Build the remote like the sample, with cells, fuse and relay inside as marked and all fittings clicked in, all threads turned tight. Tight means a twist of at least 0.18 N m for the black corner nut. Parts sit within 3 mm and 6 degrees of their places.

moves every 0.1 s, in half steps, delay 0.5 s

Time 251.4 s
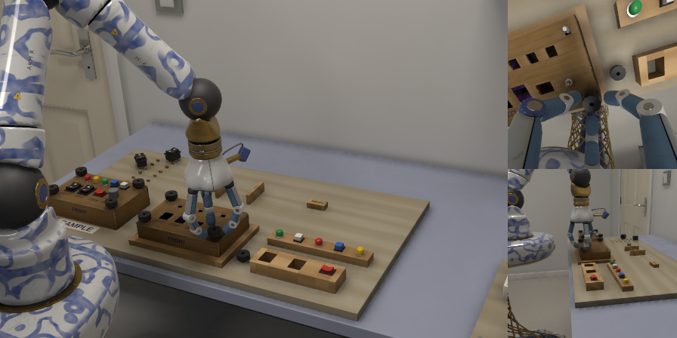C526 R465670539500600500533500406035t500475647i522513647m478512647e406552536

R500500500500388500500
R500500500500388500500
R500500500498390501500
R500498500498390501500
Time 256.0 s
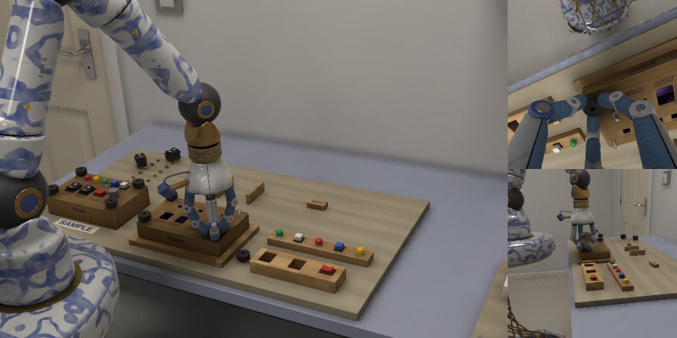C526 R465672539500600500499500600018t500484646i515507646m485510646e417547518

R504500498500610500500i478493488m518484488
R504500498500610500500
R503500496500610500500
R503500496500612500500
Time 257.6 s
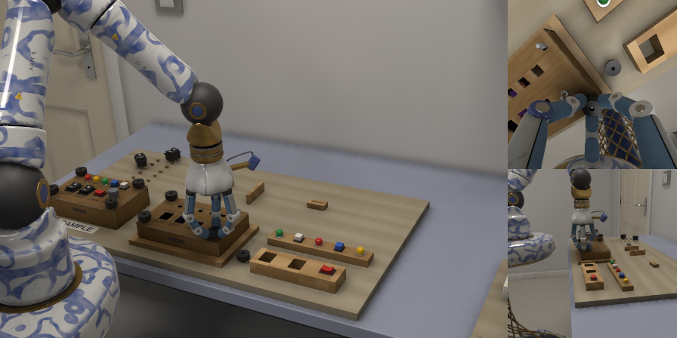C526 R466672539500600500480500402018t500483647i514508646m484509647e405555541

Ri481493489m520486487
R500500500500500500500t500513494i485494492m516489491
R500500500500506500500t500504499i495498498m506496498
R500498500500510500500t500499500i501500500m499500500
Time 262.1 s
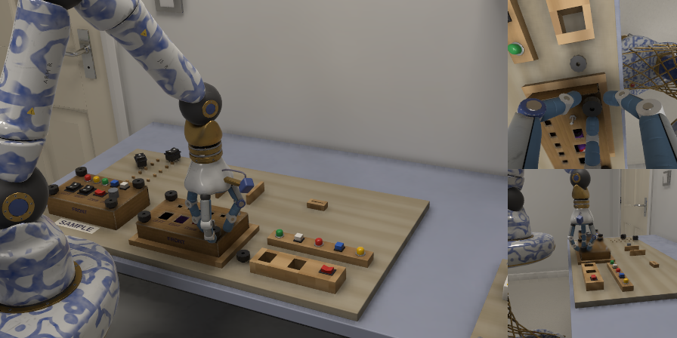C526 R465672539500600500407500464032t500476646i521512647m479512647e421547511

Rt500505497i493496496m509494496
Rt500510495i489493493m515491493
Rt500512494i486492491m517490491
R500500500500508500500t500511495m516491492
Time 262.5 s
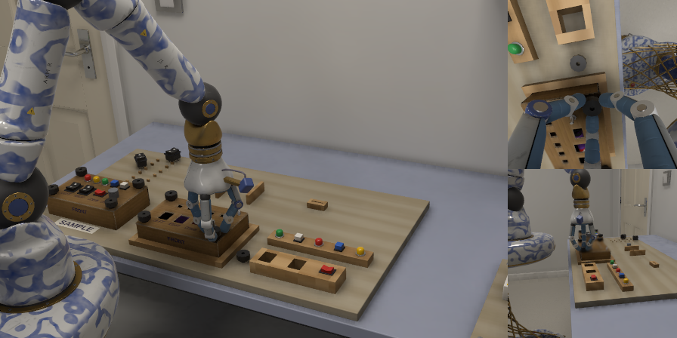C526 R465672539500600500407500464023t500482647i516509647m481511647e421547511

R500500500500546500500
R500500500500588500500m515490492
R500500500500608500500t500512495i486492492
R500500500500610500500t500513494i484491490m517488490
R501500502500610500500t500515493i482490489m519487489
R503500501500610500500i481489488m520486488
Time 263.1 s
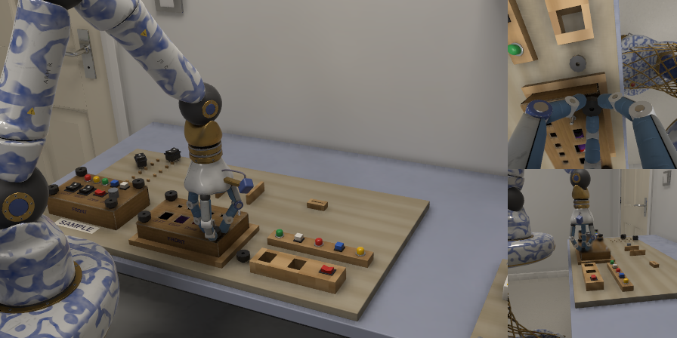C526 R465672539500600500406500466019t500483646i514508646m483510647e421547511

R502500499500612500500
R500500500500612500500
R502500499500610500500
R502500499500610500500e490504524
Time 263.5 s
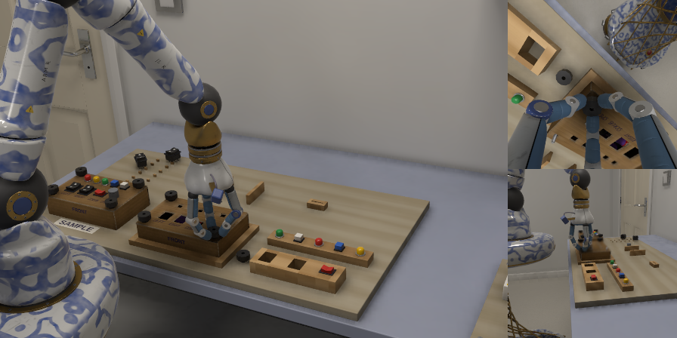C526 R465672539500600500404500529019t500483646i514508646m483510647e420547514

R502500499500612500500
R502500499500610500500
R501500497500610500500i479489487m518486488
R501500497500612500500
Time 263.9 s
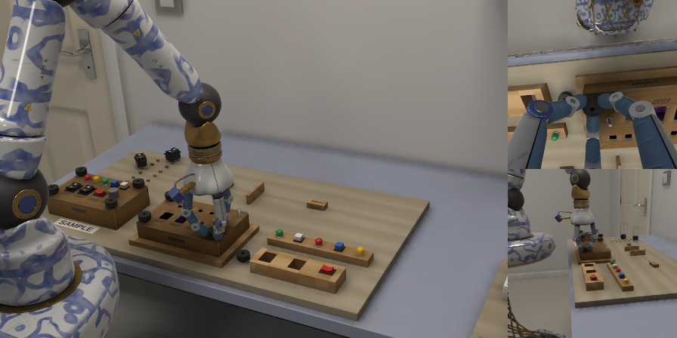C526 R465672540500600500467500595019t500483646i514508646m484510646e418547517

R501500497500612500500
R501500497500610500500i479490487m517485489
R501500497500610500500
R501500497500612500500e485510531
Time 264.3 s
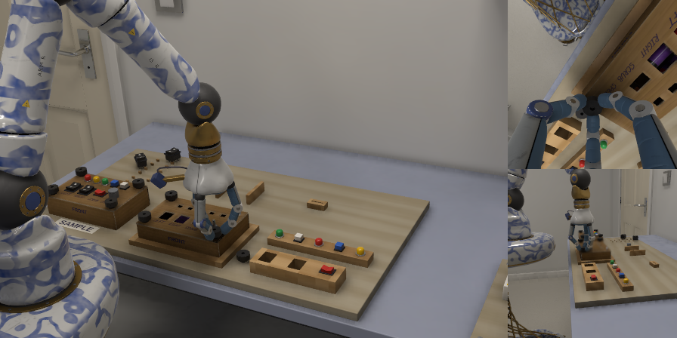C526 R465672540500600500548500588019t500483646i515508646m484510646e416548521

R501500497500612500500
R501500497500610500500
R499500498500610500500
R499500498500610500500
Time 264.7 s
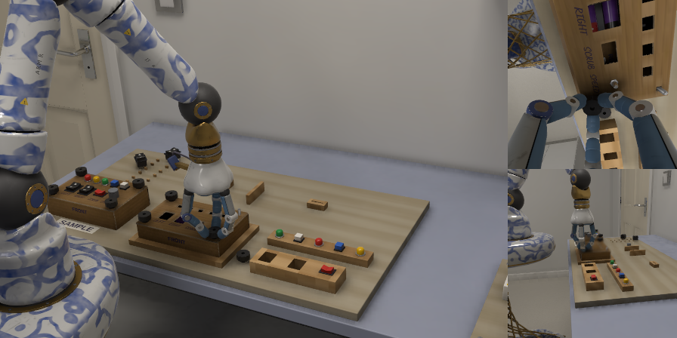C526 R465672540500600500597500522019t500483646i515508646m484510646e413549526

R499500498500610500500e479520541
R499500498500612500500
R497500499500612500500
R497502499498610501500
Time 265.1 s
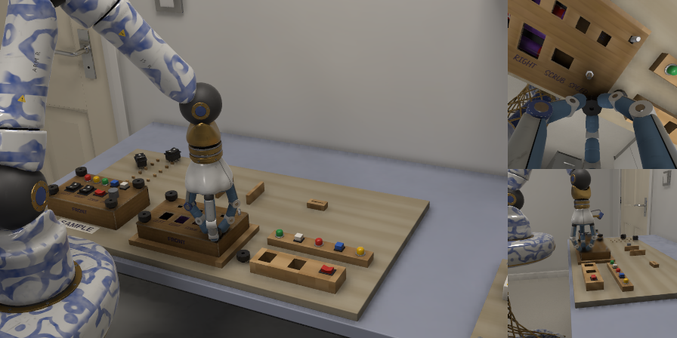C526 R465672540500600500582500442019t500482646i515508646m484509646e410551532

R499502498498610501500
R500500500500602500500
R500500500500564500500
Rt500516492i481490489
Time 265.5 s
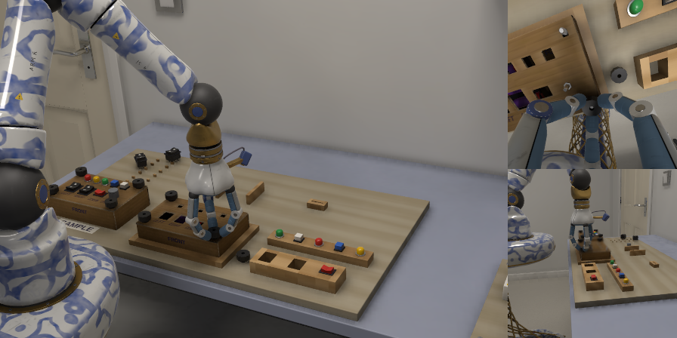C526 R465673539500600500522500402019t500483646i514508646m484509646e406555540

Rt500514493i483491491m515488491
Rt500512495i486493493m512490493
hold
hold
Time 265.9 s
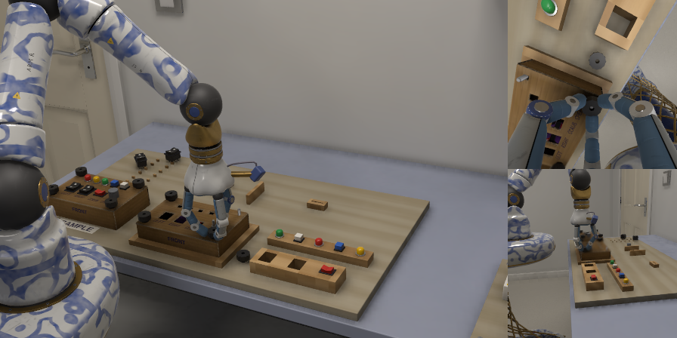C526 R465673539500600500435500424019t500483646i514508646m483509646e402560549

R498500501500506500500t500506498i493496497m507494497
R498500501500512500500t500500499i500499500m501500500
Rt500499500i501500500m499500500
R500498500500494500500t500499500i501501500m498500500
R500494500500456500500t500498500i501502500m498500500
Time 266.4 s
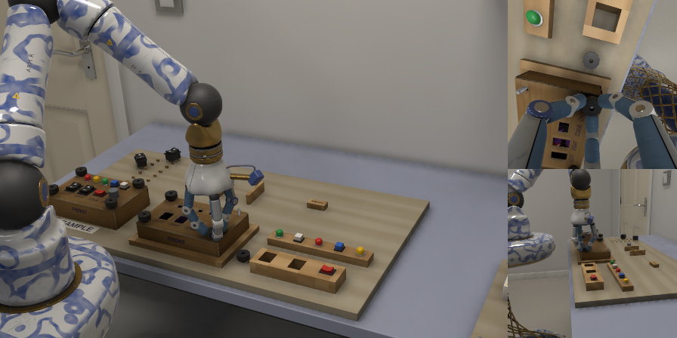C526 R465673539500600500428500430019t500483646i514508646m483509647e401561550

R500492500500414500500t500498499i501502499m498501499
R500494500500396500500t500495500i505503499m497502500
R500496500500392500500i505503499m497502500
R500496500500392500500i504502500e516476462
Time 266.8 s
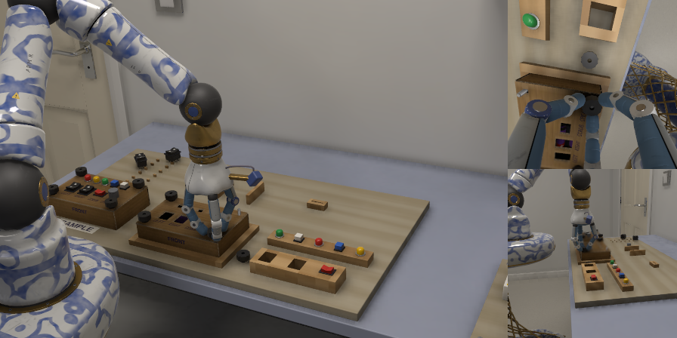C526 R465672539500600500425500434023t500481647i517508647m482510647e401562551

R502498499500392500500m499501500
R502500499500392500500t500499500
R500500500500392500500
R500498500500394500500
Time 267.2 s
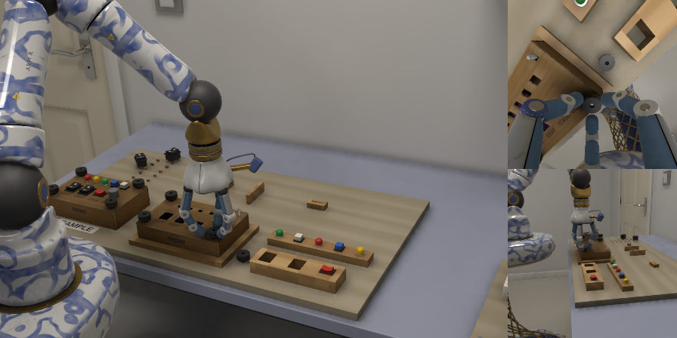C526 R465671539500600500479500402030t500477646i519511646m479511647e403557544

R500498500500394500500
R500500500500392500500
R500500500500392500500
R500500500501394502500
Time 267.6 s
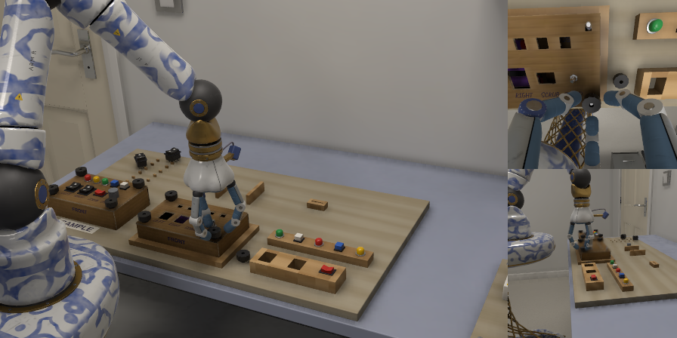C526 R465671539500600500557500418034t500475647i522513646m478512647e407552536

R500500500501392502500
R500498500500392500500
R499498498500392500500
R499500498500392500500
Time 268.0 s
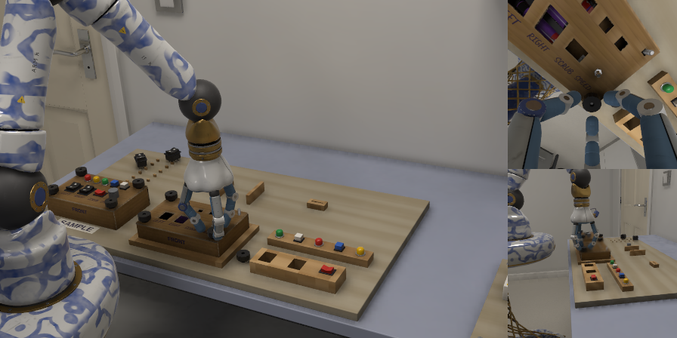C526 R465671539500600500597500476034t500475647i522513646m478512647e411549528

R500500500500394500500
R500502500500394500500e507500492
R500506500500392500500
R500508500500392500500
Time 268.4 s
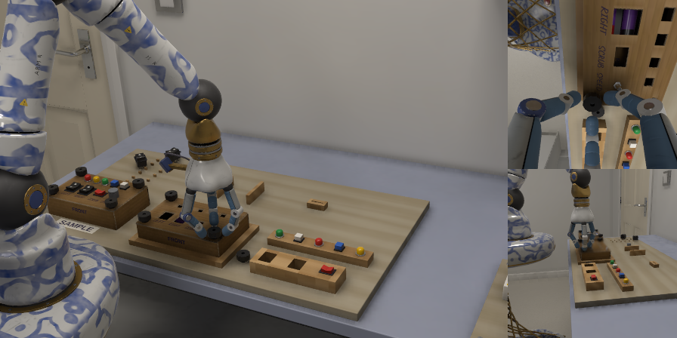C526 R465671539500600500578500563034t500475647i522512646m478512647e414548523

R500506500500400500500
R500502500500438500500
R500500500500478500500
hold
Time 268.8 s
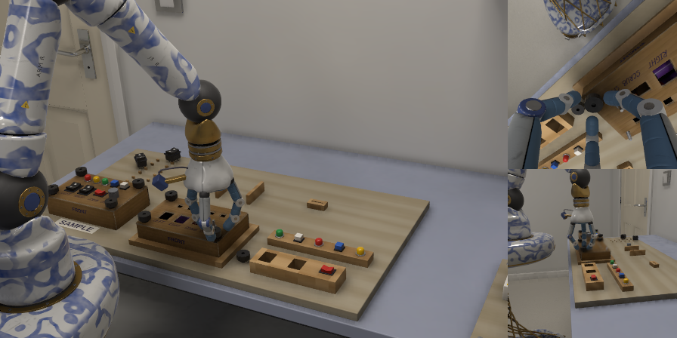C526 R465671539500600500508500600034t500475647i522512646m478512647e416547519

hold
Rt500503500i499499501m503499500
Rt500505500i497498501m505498500
R498500501t500505500i496498500m505497500
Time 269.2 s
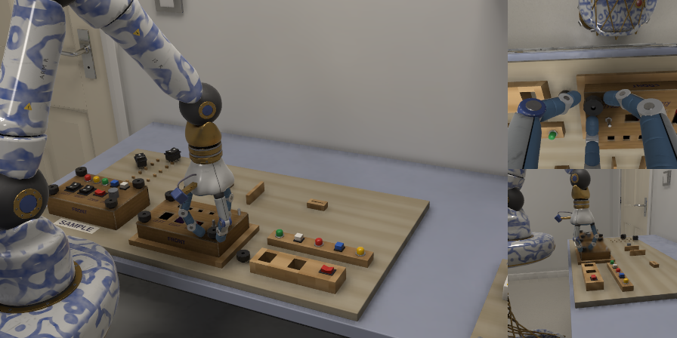C526 R465672539500600500451500587034t500475647i522513646m478512647e418547517

Rt500505500i495497500m505497500
Rt500505500i495497500m505497500
Rt500503500i495497500m501500500
Rt500500499i495497499
Rt500507497i492496496m509494496
Rt500512495i487493493m516490492
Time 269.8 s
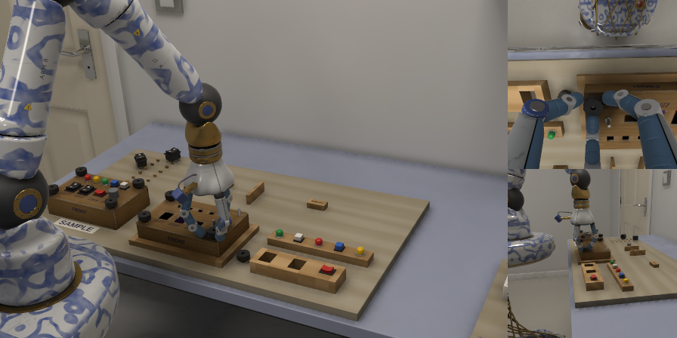C526 R465672539500600500451500587027t500479647i520511647m482511647e418547517

Rt500513495i486492492m517490491
R500500500500508500500i486492492
R500500500500546500500
R500500500500586500500
R500500500500604500500t500512494i484493491m516489491
R500500500500606500500t500514493i482492490m517488489
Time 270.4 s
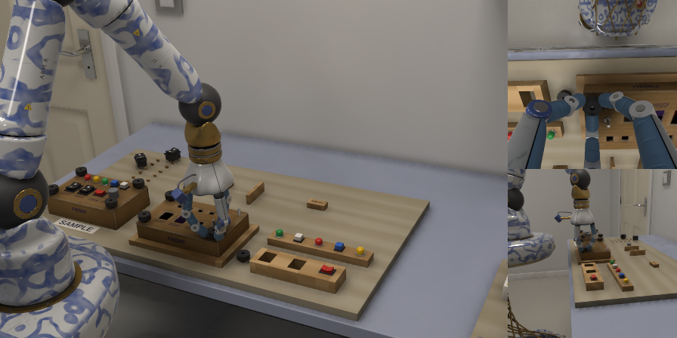C526 R465672539500600500451500587020t500482647i515509647m484509647e418547517

R500500500500606500500t500516492i480491488m519486488
R500500500500608500500i479491488m520486487
R500500500500608500500e488506524
R500500500500608500500
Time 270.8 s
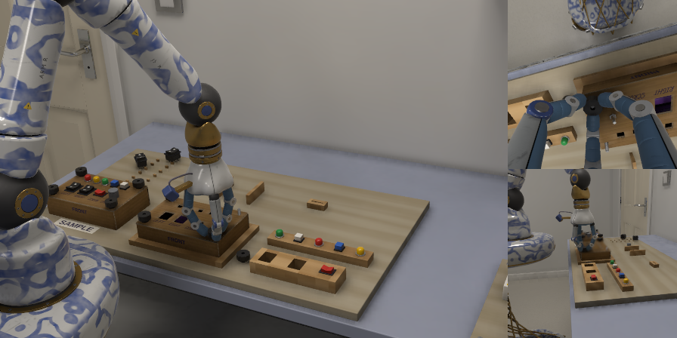C526 R465673539500600500483500599019t500483647i516508647m485510647e417547518

R500500500500608500500
R502500499500606500500
R502500499500606500500
R500500500500600500500i478492488m519485488
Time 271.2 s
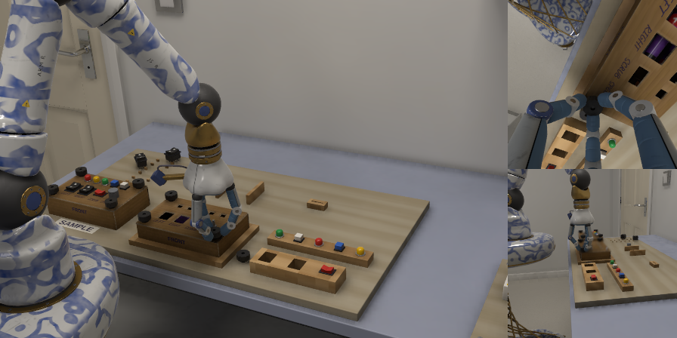C526 R465673539500600500560500580019t500483646i516507646m485510647e415548522

R499500498500562500500
R499500498500522500500t500514494i480495490m515485490
Rt500512494i482497491m513486491
Rt500514494i480496490m515485490
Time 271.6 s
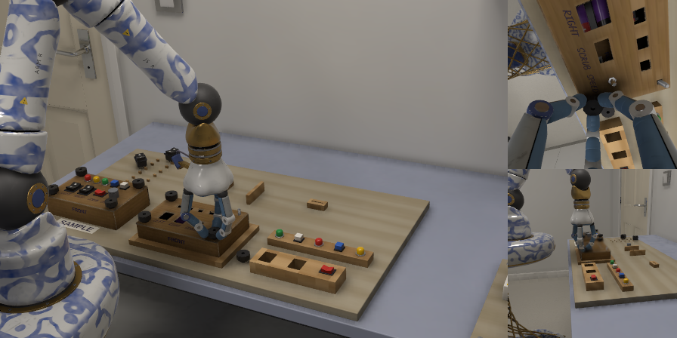C526 R465673539500600500599500511019t500483646i516507646m485510647e412549527

R499500498500506500500t500516492i477494488m518483488
R499500498500542500500e489506517
R500500500500574500500m517483488
R500500500500556500500i476495487
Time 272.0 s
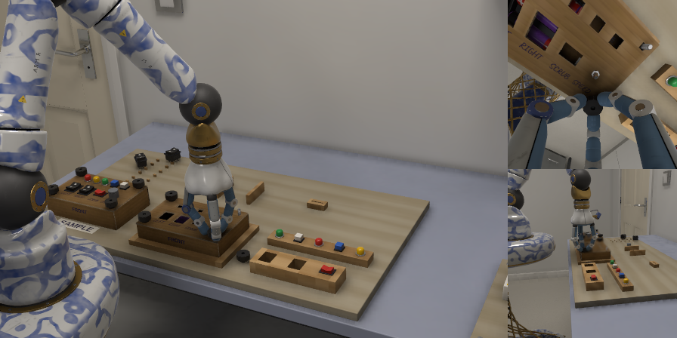C526 R465673539500600500593500464018t500483646i516507646m486510647e411550530

hold
hold
Ri475497487m516482487
R499500498500508500500
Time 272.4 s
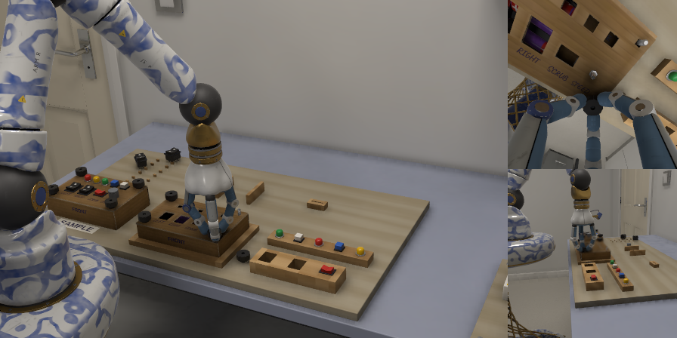C526 R465673539500600500588500452018t500483646i516507646m486510647e410551532

R499500498500544500500
R499500498500574500500m516481487
R499500498500556500500
R499500498500524500500i474499487m514479487
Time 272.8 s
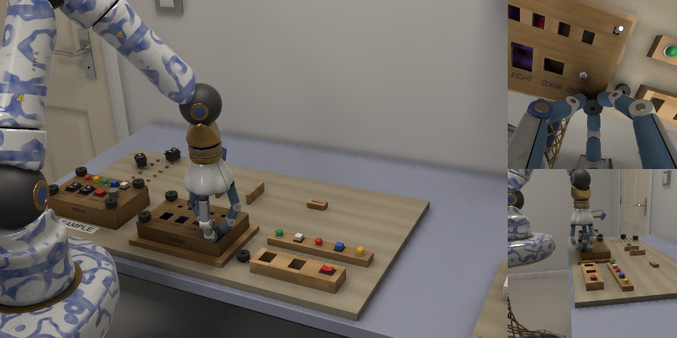C526 R465673540500600500573500432018t500483646i516506646m486510647e409552534

Ri473501487
hold
R499500498500504500500t501516492i473502487m513477487
R499500498500520500500
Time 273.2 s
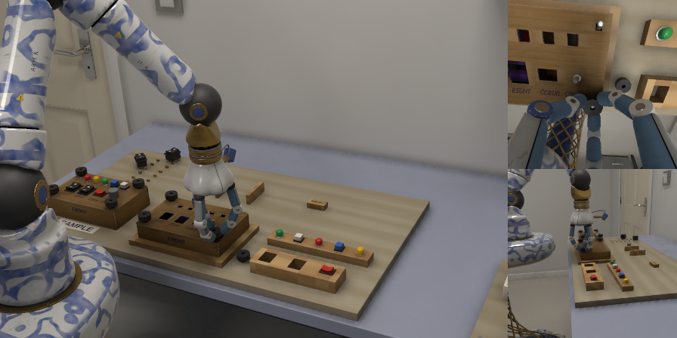C526 R465673540500600500551500414018t500483646i517505646m487511646e408553537

R499500498500534500500
R499498498500528500500
hold
R499500498t501516492i473503488m512476487
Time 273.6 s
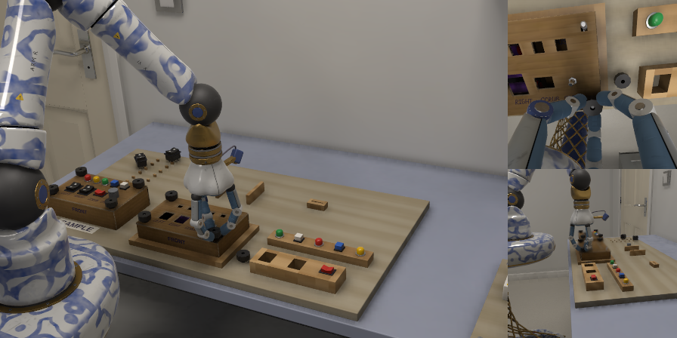C526 R465673540500600500542500409018t500483646i517505646m487511646e407553537

hold
R499498498498504501500
R499500498498522501500
R499500498499536498500
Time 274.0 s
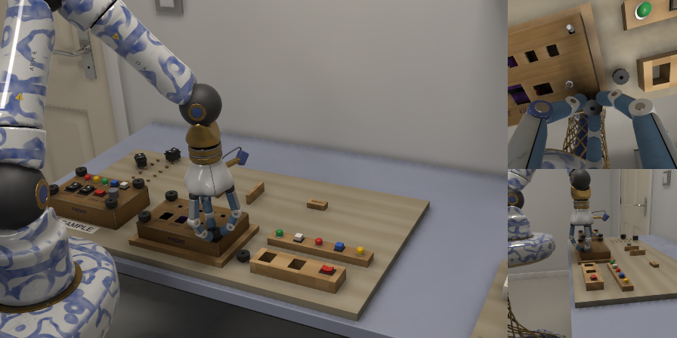C526 R465673540500600501527501404018t500483646i517505646m487511646e406554539

R499498498500528500500
R499500498500512500500
R499500498
hold
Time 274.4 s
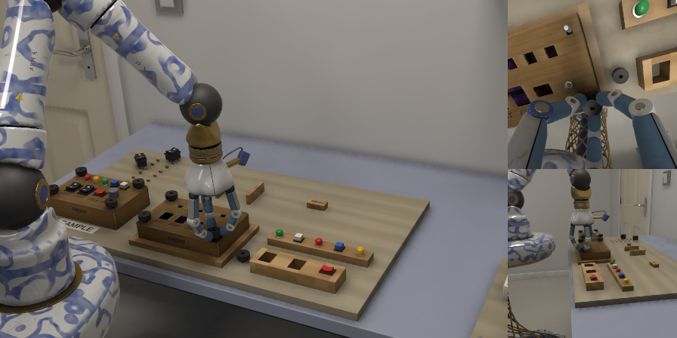C526 R465673540500600500526500403018t500483646i517505646m487511646e406554539

Rt501512494i480499491m513483490
Rt500504499i493500498m504494498
R499498498t500499500i500501500m499500500
R499498498t500499500i500502500m498500500
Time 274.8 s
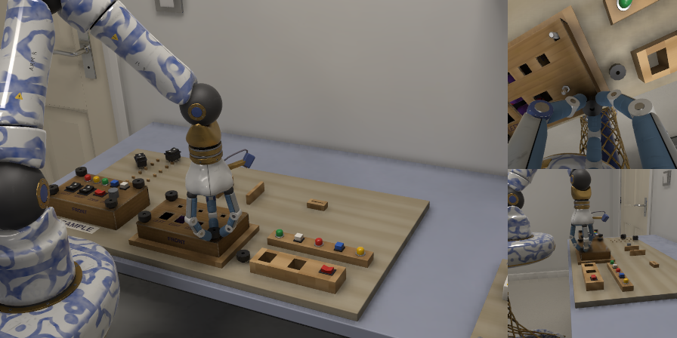C526 R465673540500600500510500400018t500483646i516504646m487511646e405555541

Rt500499500i500502500m497500500
Rt500498500i501503500m497500500
Rt500495499i503505500m494502500
Rt500493499i505508500m494502500
Rt500495500i503507500m495501500
Rt500498500
Ri500502500m498499500
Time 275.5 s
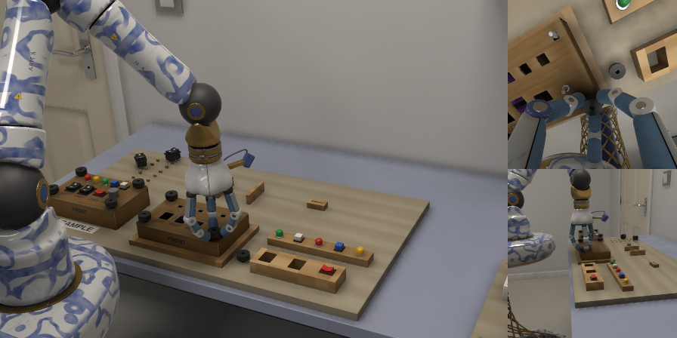C526 R465673539500600500509500400023t500480647i519504646m485513647e405555541

hold
hold
hold
R500482500
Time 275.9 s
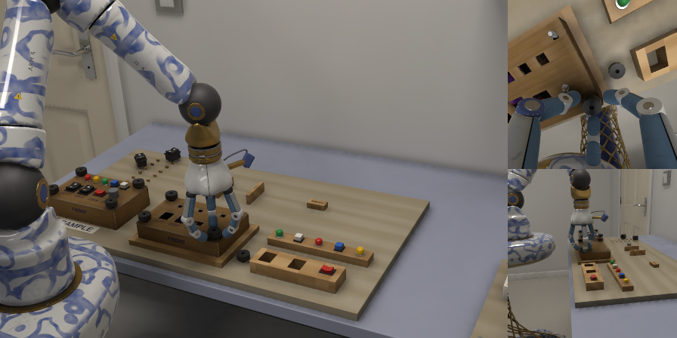C526 R465673539500600500509500400035t500474646i523512646m479514647e405555541

R500468500
R500476500
R500492500
hold
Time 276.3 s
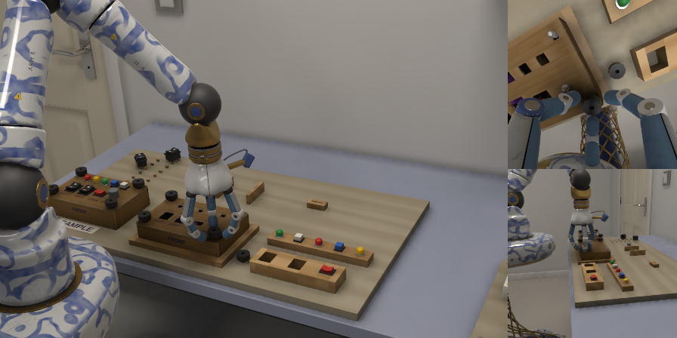C526 R465673539500600500509500400036t500474646i523513646m478513647e405555541

hold
hold
Rt500490500i495498501m504497501
hold
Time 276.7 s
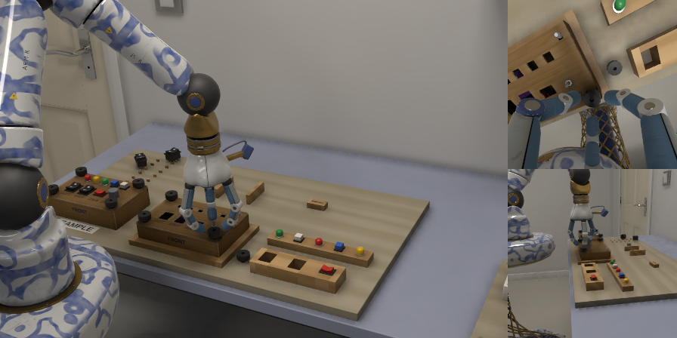C526 R465668539500600500509500400036t500474646i523513646m477513647e403553539

Rt500489500m504498501
Rt500492501i496497501m505498501
Rt500495500i496497500m505498500
Rt500497500i496497501m505497500
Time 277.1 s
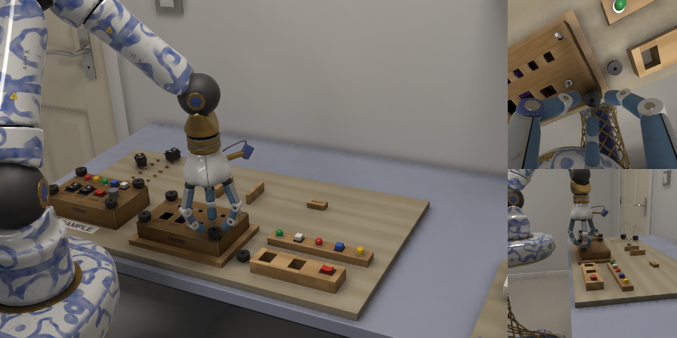C526 R465668539500600500509500400036t500474646i523513646m478513647e403553539

Ri494497500m506496499
Ri494497499m506496499
Ri494497498
Rm503498499
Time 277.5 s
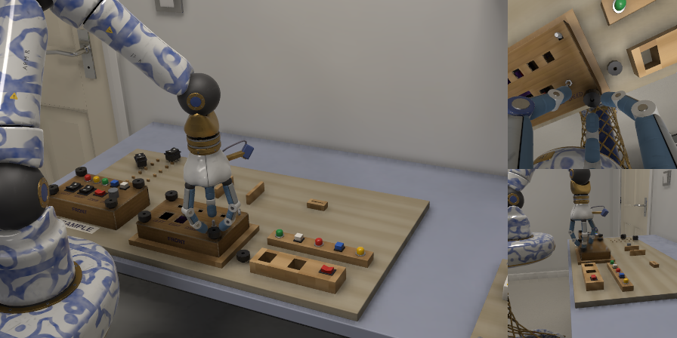C526 R465668539500600500509500400037t500460647i518510648m483510648e403553539

hold
hold
R504484498504484498500
R508472498504462495500
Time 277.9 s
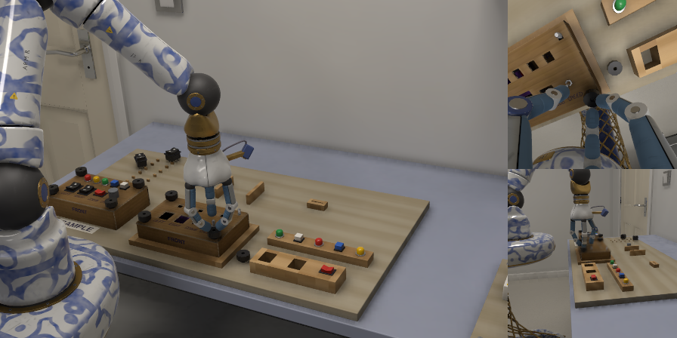C526 R465668539500600500509500400028t500459647i511507648m489506647e403553539

R512480496506438490500
R516494496508418485500
R519500497506410481500
R520500496505410479500
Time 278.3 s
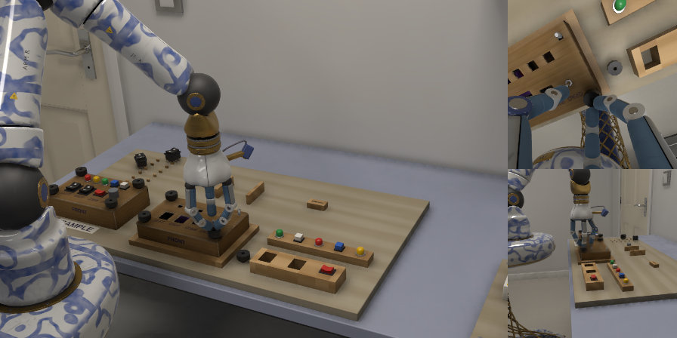C526 R465668539500600500509500400025t500459647i509505647m491505647e403553539

R518500495502408478500
R518500495500408475500
R518500495497410472500
R519500497496412471500
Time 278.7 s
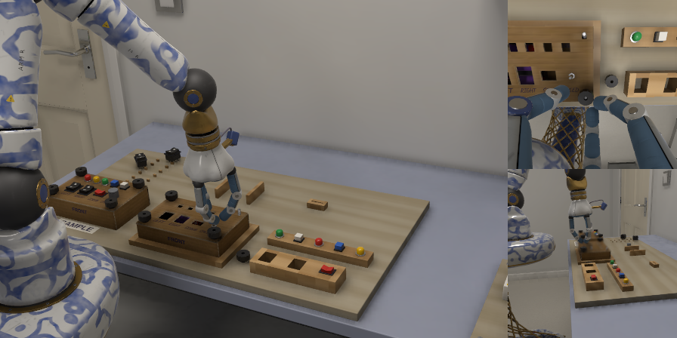C526 R468664539507599507558502419025t500459647i509505647m491505647e404548528

R519500497495412469500
R520502494492412468500
R516512496490420469500
R514520497490430469500
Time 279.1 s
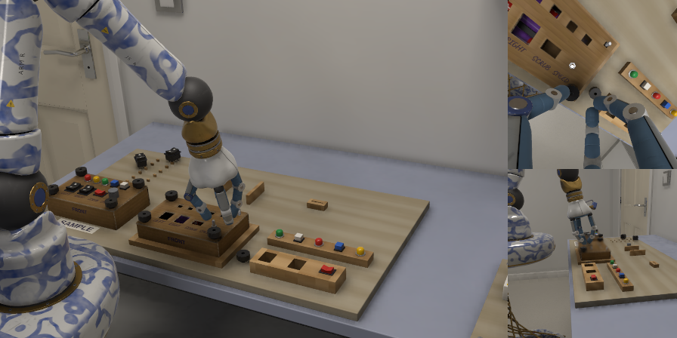C526 R472664538515598515594491466025t500459647i509505647m491505647e407544516

R512532496491448475500
R507546496495470487500
R502540499497488495500
R500518500
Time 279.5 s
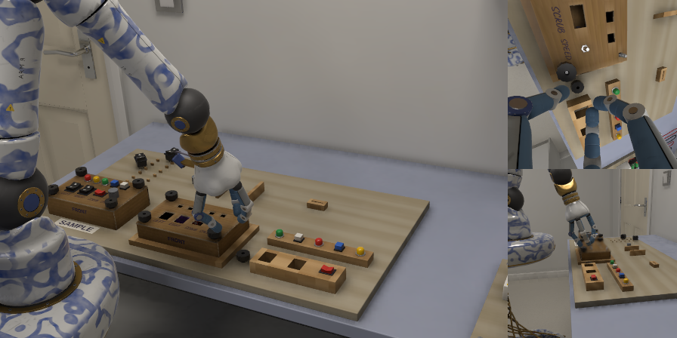C526 R476665538524594525590469531025t500459647i509505647m491505647e410544510

hold
hold
hold
hold
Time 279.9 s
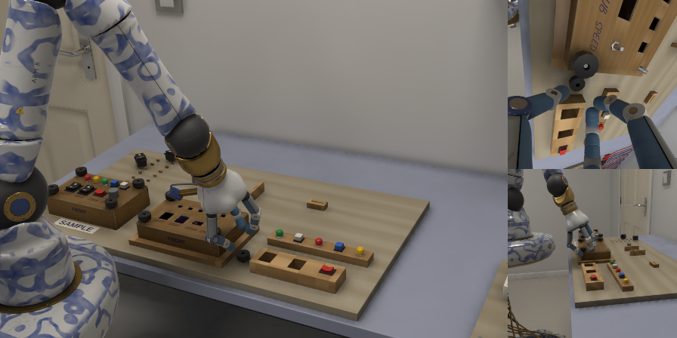C526 R479673537529591530565458564025t500459647i509505647m491505647e419546509

hold
hold
hold
hold
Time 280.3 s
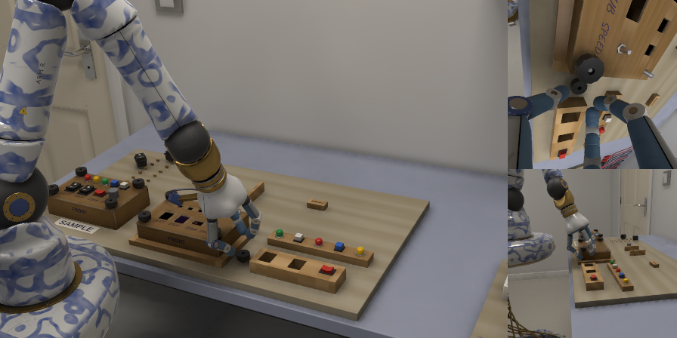C526 R479674537530591530564458564025t500459647i509505647m491505647e421547509

hold
hold
hold
hold
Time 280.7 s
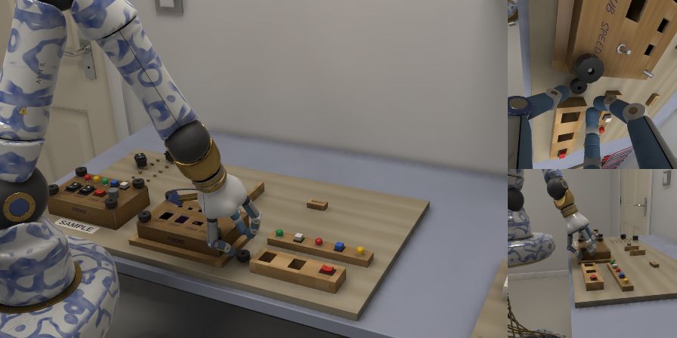C526 R479674537530591530564458564025t500459647i509505647m491505647e421547509

hold
hold
R499514503500498500500
R497530504
